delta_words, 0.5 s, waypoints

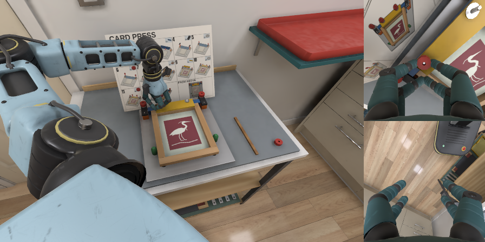R 429 381 -117, -1 100 0, -78 0 63, 70, tips 19 -43 131, 19 43 131, -19 43 131, -19 -43 131. L -96 453 462, 0 100 0, 82 0 -57, 18, tips 19 16 129, 19 -18 130, -19 -5 125, -19 5 125. Base. Head 46 50. Camera 534, 0 77 64, 100 0 0

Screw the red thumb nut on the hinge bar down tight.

R right 0 cw 1 close 1t500500500i500500500m500500500r500500500 L left 7 away 8 cw 32 close 15t499472484i500543469m500528478r500472478 B500500500
